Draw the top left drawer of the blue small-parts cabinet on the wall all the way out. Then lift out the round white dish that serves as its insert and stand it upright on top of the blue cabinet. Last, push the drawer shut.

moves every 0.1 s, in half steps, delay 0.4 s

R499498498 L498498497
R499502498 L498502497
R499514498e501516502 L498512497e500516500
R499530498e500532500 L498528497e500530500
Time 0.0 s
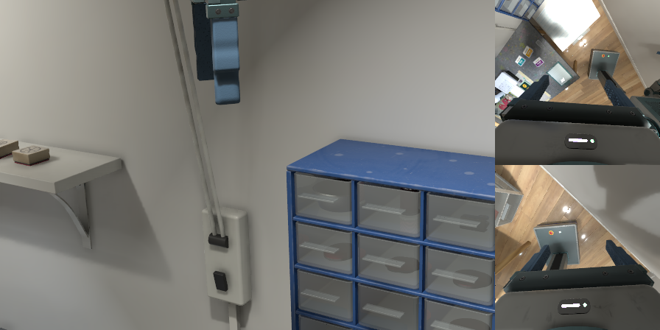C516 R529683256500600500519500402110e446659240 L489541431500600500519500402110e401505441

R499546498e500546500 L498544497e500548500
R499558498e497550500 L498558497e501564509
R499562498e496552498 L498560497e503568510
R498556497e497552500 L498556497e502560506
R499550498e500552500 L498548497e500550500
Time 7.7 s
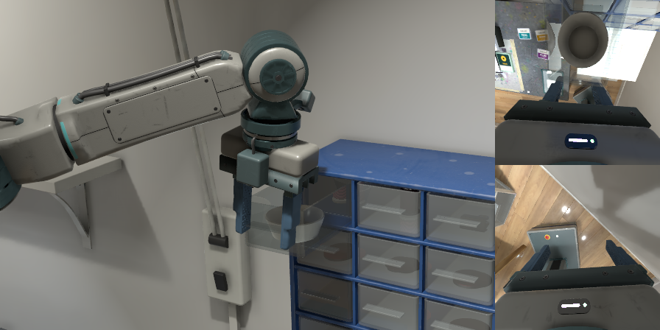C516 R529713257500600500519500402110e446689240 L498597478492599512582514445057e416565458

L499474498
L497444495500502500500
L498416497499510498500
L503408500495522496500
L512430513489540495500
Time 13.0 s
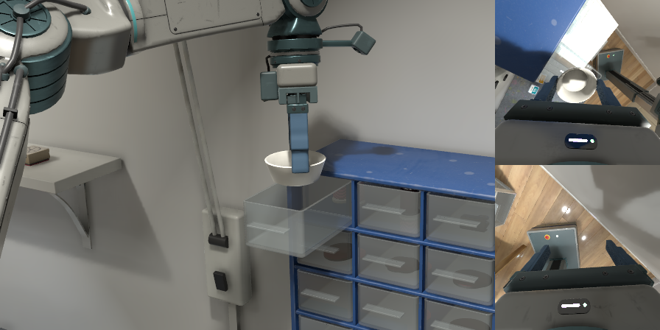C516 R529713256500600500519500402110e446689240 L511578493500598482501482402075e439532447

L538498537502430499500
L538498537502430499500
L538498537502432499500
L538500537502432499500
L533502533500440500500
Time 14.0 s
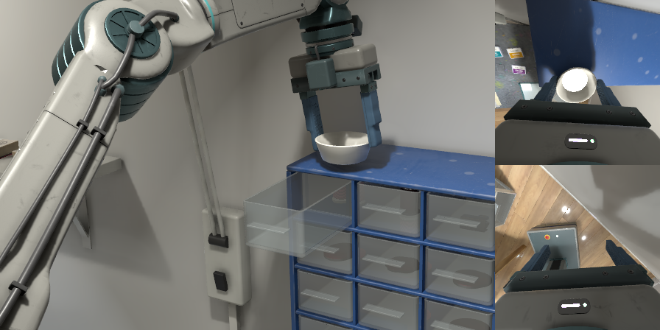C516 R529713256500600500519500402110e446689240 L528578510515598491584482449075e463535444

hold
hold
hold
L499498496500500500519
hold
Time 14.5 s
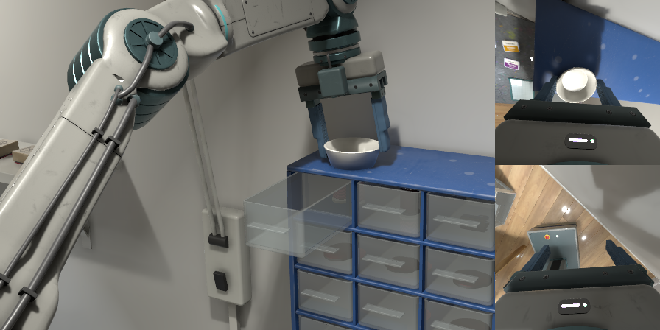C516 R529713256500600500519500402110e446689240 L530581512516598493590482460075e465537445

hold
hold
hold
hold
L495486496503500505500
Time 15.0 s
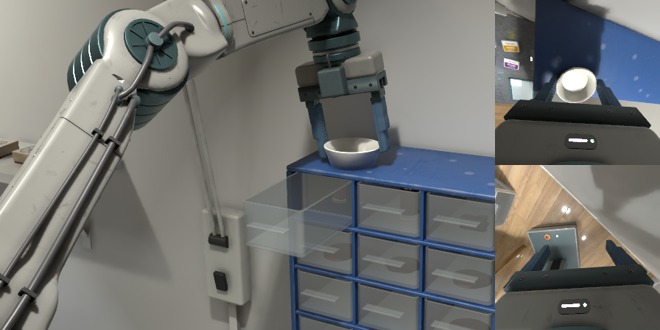C516 R529713256500600500519500402110e446689240 L530581512516598493590482460075e465537445

L493472497506500513500
L486458488511504522500
L479456471513508525500
L469466446512514521500
L454482422509522513500
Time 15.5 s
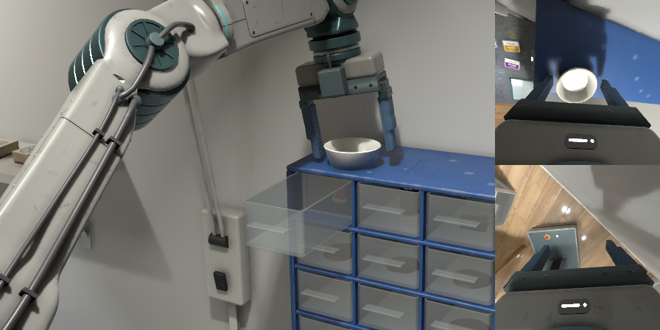C516 R529713256500600500519500402110e446689240 L530581512515599493590484460094e466537445

L444498405505528504500
L441508393503532500500
L443512386502534499500
L445514382502534499500
L447514381502534499500
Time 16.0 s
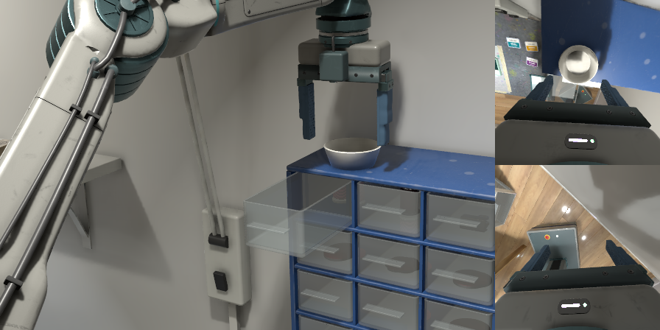C516 R530713256500600500519500402110e446689240 L525575503500600501587500451094e461529441

L447514381502534499500
L445516385502534499500
L447526391502532499500
L453542406500526500500
L466564436500518503500
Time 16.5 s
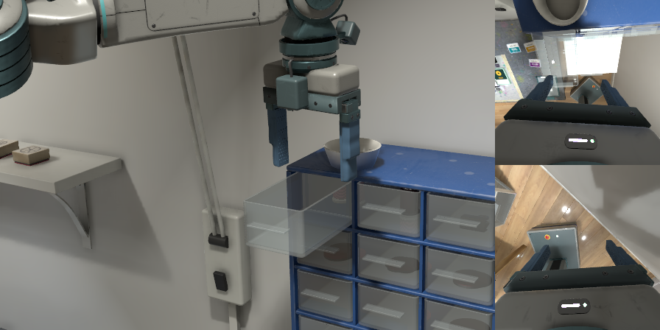C516 R529713256500600500519500402110e446689240 L513578479502600503572501431094e430528444

L484578467
L506578501
L521564527498500501500
L533536550
L542512563
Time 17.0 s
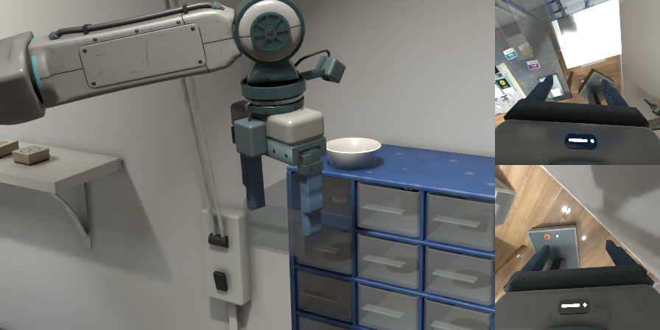C516 R529712256500600500519500402110e446689240 L503586459503600505557502418094e413545451

L548496571
L553494575
L554496579
L553496578
L546496568
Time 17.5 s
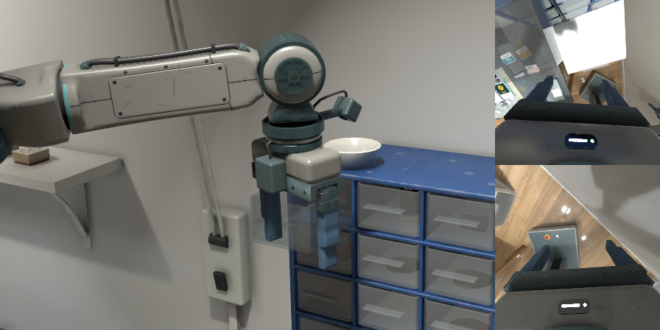C516 R529712256500600500519500402110e446689240 L509597468502600504556502417094e417551455

L537496555
L525494539
L519494526
L509494513
hold
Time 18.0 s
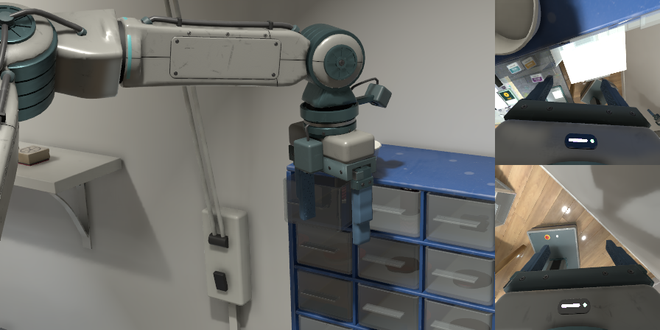C516 R529713256500600500519500402110e446689240 L521597484502600504556502417094e434534448

hold
L502496503
L506496508
L506496508
L506496508502502499500
hold
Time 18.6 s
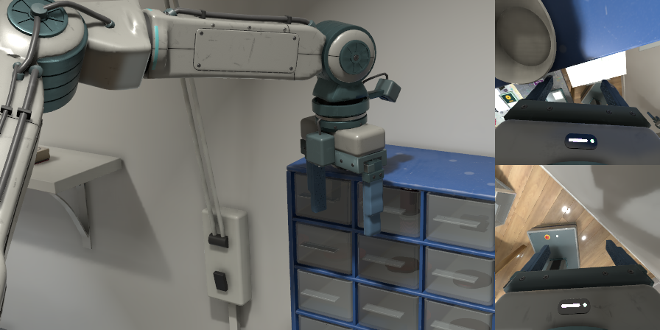C516 R529713256500600500519500402110e446689240 L524597489503600504557502418093e442532447

hold
L503498508
L502494506
L494480495
L485460479
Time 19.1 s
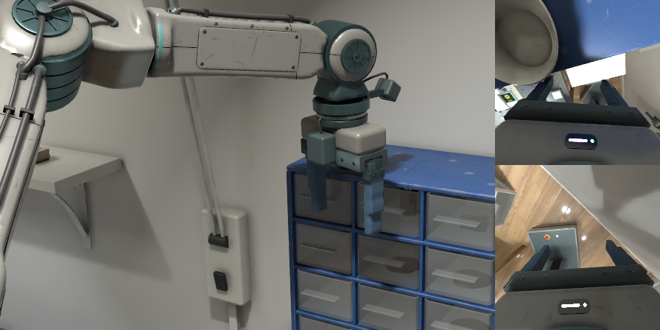C516 R529713256500600500519500402110e446689240 L524597489503600503558501418093e444532446

L471434459
L458416441
L454410432
R497498495 L455414434
L464430447
L473450463
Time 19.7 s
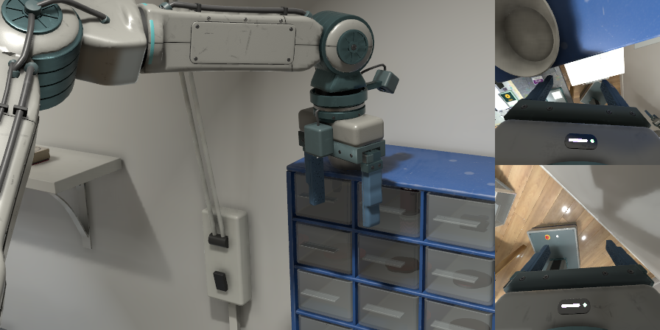C516 R530713257500600500519500402110e446689240 L523593488503600503557501418094e439530446

L485472479
L492486489
R499498498
hold
hold
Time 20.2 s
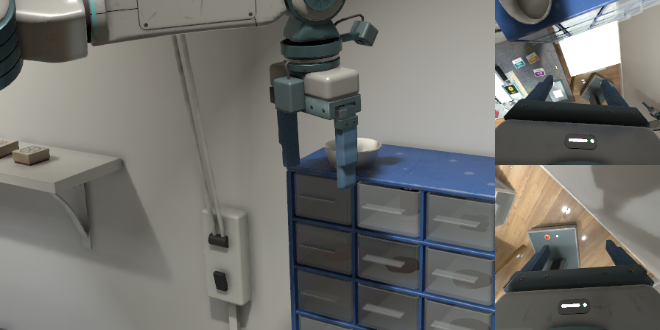C516 R529713256500600500519500402110e446689240 L514576475503600505556502417094e427526443

hold
hold
hold
hold
hold
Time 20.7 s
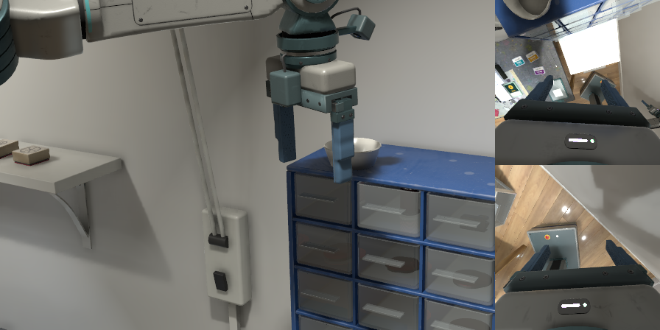C516 R529713256500600500519500402110e446689240 L514575474503600504556502417094e426526442

L498496497
hold
hold
hold
hold
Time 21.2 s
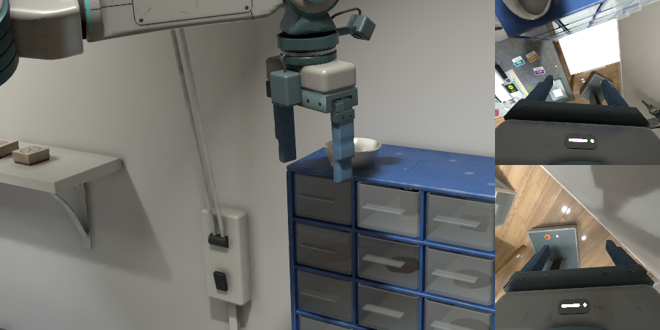C516 R529713256500600500519500402110e446689240 L514575474503600504556502417094e426526442

hold
hold
hold
hold
hold
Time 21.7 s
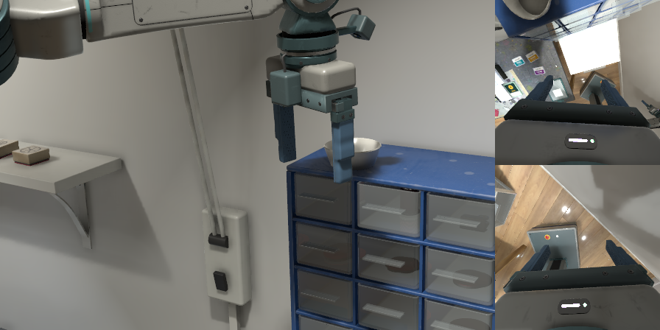C516 R529713256500600500519500402110e446689240 L514575474503600504556502417094e426526442

done
